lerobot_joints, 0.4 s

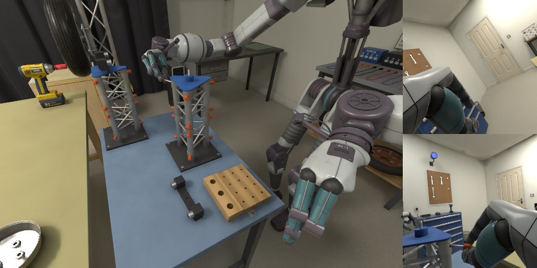R joints 36 43 -21 88 120 -58 -35, 682 -210 1021, -10 79 -60, 72 47 50, 1, tips 22 42 153, 24 72 155, 9 56 79. L joints 30 72 -49 126 -16 -77 99, 599 439 973, 50 28 -82, -71 -41 -57, 10, tips 21 -36 153, 23 -80 155, 8 -54 93. Torso joints 546. Base. Camera 797 528 1283, -29 -75 -60, -93 36 -1
{"right_j1.pos": 36.5, "right_j2.pos": 43.0, "right_j3.pos": -21.2, "right_j4.pos": 87.9, "right_j5.pos": 120.1, "right_j6.pos": -57.7, "right_j7.pos": -34.8, "right_grip.pos": 1, "right_thumb_x.pos": 22.3, "right_thumb_y.pos": 42.4, "right_thumb_z.pos": 152.9, "right_index_x.pos": 24.1, "right_index_y.pos": 72.0, "right_index_z.pos": 154.8, "right_middle_x.pos": 8.8, "right_middle_y.pos": 55.5, "right_middle_z.pos": 78.6, "left_j1.pos": 30.1, "left_j2.pos": 71.8, "left_j3.pos": -48.9, "left_j4.pos": 126.3, "left_j5.pos": -16.1, "left_j6.pos": -77.1, "left_j7.pos": 98.7, "left_grip.pos": 9, "left_thumb_x.pos": 21.1, "left_thumb_y.pos": -36.1, "left_thumb_z.pos": 153.5, "left_index_x.pos": 23.4, "left_index_y.pos": -79.9, "left_index_z.pos": 154.7, "left_middle_x.pos": 8.4, "left_middle_y.pos": -54.0, "left_middle_z.pos": 92.6, "t1.pos": 546.1, "forward.pos": 0.0, "left.pos": 0.0, "turn_left.pos": 0.0}

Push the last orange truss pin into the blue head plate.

{"right_j1.pos": 35.6, "right_j2.pos": 43.1, "right_j3.pos": -21.3, "right_j4.pos": 89.8, "right_j5.pos": 119.5, "right_j6.pos": -56.4, "right_j7.pos": -33.9, "right_grip.pos": 0, "right_thumb_x.pos": 24.2, "right_thumb_y.pos": 50.4, "right_thumb_z.pos": 150.8, "right_index_x.pos": 24.9, "right_index_y.pos": 64.5, "right_index_z.pos": 152.6, "right_middle_x.pos": 8.8, "right_middle_y.pos": 55.6, "right_middle_z.pos": 78.6, "left_j1.pos": 30.1, "left_j2.pos": 71.8, "left_j3.pos": -48.9, "left_j4.pos": 126.4, "left_j5.pos": -16.1, "left_j6.pos": -77.1, "left_j7.pos": 98.7, "left_grip.pos": 9, "left_thumb_x.pos": 21.3, "left_thumb_y.pos": -36.2, "left_thumb_z.pos": 153.5, "left_index_x.pos": 23.3, "left_index_y.pos": -79.8, "left_index_z.pos": 154.6, "left_middle_x.pos": 8.0, "left_middle_y.pos": -54.3, "left_middle_z.pos": 92.2, "t1.pos": 546.1, "forward.pos": 0.0, "left.pos": 0.0, "turn_left.pos": 0.0}
